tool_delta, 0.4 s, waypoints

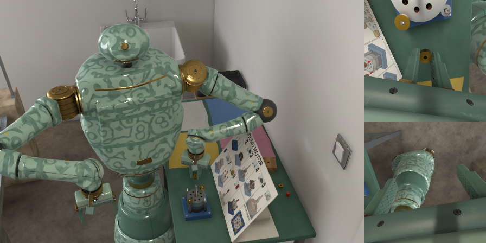R -304 1060 806, 1 100 1, -94 1 -33, 98. L 27 1218 1125, -2 100 1, -96 -2 30, 19. Base. Camera 1335, -2 63 77, 100 2 0

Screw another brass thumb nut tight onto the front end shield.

L553512482501500521494 B500500500
